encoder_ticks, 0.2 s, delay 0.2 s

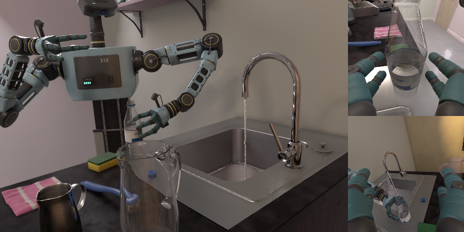R joints 42 30 -16 139 -106 62 -68, 397 -5 1322, 38 92 -7, 89 -39 -25, 112, tips 19 -66 131, 19 66 131, -19 66 131, -19 -66 131. L joints 3 104 -47 134 -150 -27 -61, 360 180 1017, 44 -84 -31, -89 -46 0, 71, tips 19 44 131, 19 -43 131, -19 -43 131, -19 43 131. Torso joints 757. Camera 1386 319 1306, -97 0 -24, 2 100 -6
2524,2393,1866,3627,845,2751,1271,112,19,-66,131,19,66,131,-19,66,131,-19,-66,131,2079,3233,1519,3570,342,1743,1354,71,19,44,131,19,-43,131,-19,-43,131,-19,43,131,757

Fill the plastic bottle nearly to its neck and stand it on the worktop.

2523,2393,1866,3627,845,2750,1271,112,19,-66,131,19,66,131,-19,66,131,-19,-66,131,2054,3185,1554,3563,307,1787,1376,76,19,46,131,19,-47,131,-19,-47,131,-19,46,131,757
